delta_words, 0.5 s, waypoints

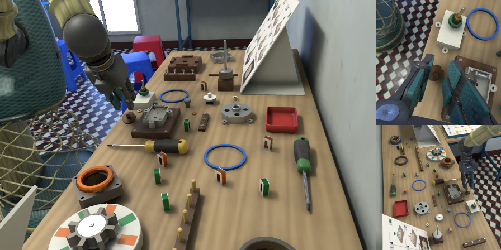R -200 348 750, 9 86 49, 98 0 -18, 26. Camera 423, -4 51 86, 100 8 0

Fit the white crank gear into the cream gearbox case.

R right 59 up 10 away 24 tipnear 8 ccw 24 open 30
